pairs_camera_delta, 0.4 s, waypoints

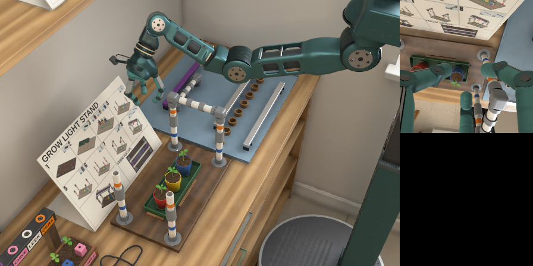R -170 -113 1571, 1 73 69, 74 -47 48, 46, tips 0 -31 153, 27 16 153, -27 16 153. Base. Camera 1327, 0 -70 -71

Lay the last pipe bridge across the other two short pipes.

position x=+23 y=-76 z=+102 rotation rx=+0.8 ry=+18.1 rz=+18.7 grip=-1 index index_x=+0 index_y=+0 index_z=+0 middle middle_x=+0 middle_y=+0 middle_z=+0 | base forward=+0 left=+0 turn_left=+0.0
